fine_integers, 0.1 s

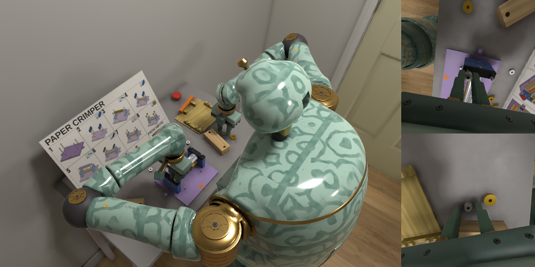R 379 -243 28, 0 0 -100, -100 1 0, 30. L 352 81 110, 0 0 -100, 100 -1 0, 14. Base. Camera -37 448 996, 39 -50 -78, -78 -62 1
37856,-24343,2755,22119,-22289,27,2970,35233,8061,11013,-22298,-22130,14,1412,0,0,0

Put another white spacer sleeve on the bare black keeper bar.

37797,-24357,1508,22129,-22300,46,669,35279,8054,10170,-22291,-22146,22,659,5,11,0
